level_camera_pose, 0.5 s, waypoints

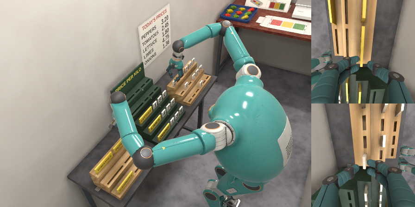R 45 1013 1309, -12 99 8, 84 15 -53, 17, tips 0 -18 146, 12 17 147, -12 16 146. L -240 995 861, -7 100 5, -84 -9 53, 18, tips 0 18 145, 12 -17 147, -12 -17 146. Base. Camera 1191, -5 68 73, 100 7 0
R511753577488599508584515447017t500500500i500500500m500500500 L440749465493600505416491553018t500500500i500500500m500500500 B500500500

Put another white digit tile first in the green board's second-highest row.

R512754578488599508584515447018i500501500 L419751432488599508416486553018t500499500i500501500
